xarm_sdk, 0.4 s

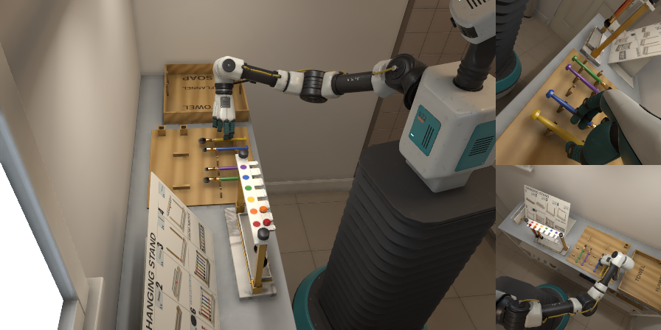R 446 -490 64, 5 -1 -100, 21 98 0, 25, tips 15 27 124, 24 67 125, 6 67 125, -10 40 66, -21 39 60. Base. Camera 818 646 1016, -28 -68 -68, -94 33 6
arm.set_servo_cartesian([445.6, -490.4, 63.6, 179.9, 2.9, 168.0])
arm.set_gripper_position(224)
arm.move_thumb(14.6, 26.8, 124.0)
arm.move_index(23.8, 67.1, 125.2)
arm.move_middle(6.3, 67.1, 125.3)
arm.move_ring(-9.7, 40.2, 66.0)
arm.move_little(-20.9, 39.1, 59.6)
base.move(0.0, 0.0, 0.0)

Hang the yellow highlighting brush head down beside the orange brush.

arm.set_servo_cartesian([447.4, -489.6, 39.9, 180.0, 3.1, 168.0])
arm.set_gripper_position(225)
arm.move_thumb(14.7, 26.6, 124.0)
arm.move_ring(-9.8, 40.3, 65.9)
arm.move_little(-20.7, 39.1, 59.7)
base.move(-0.1, 0.1, 0.0)
